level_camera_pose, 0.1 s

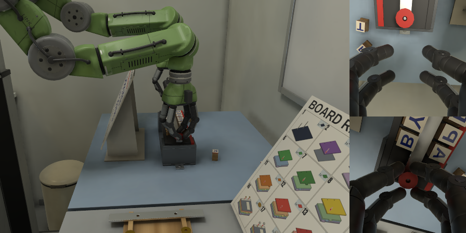R 18 340 765, 0 100 0, 87 0 49, 5, tips 19 -11 146, 18 10 146, -18 11 146, -18 -10 146. L -19 303 1053, -1 100 0, -99 -1 -14, 33, tips 19 24 146, 18 -25 147, -18 -24 146, -18 24 147. Base. Camera 434, 1 36 93, 100 -2 0
R505585441500600500587500549005t500500500i500500500m500500500r500500500 L495576513499600500401499486033t500500500i500500500m500500500r500500500 B500500500

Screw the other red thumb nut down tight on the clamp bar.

R505585441500600500552500585013t500497500i500504500m500504501r500496500 Li500499500
